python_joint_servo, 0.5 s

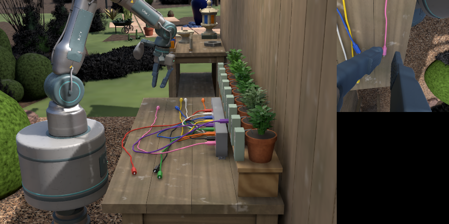R joints -33 16 112 10 61 -48, 376 266 128, -21 5 -98, -94 25 21, 22. Torso joints 106. Base. Camera 425 -1588 610, 0 95 -31, 100 -1 -3
arm.servo_j([-0.568, 0.280, 1.953, 0.174, 1.067, -0.836])
arm.gripper.move(0.022)
torso.move(0.106)
base.move(0.000, 0.000, 0.000)

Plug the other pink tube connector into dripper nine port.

arm.servo_j([-0.657, 0.415, 1.922, 0.189, 0.966, -0.914])
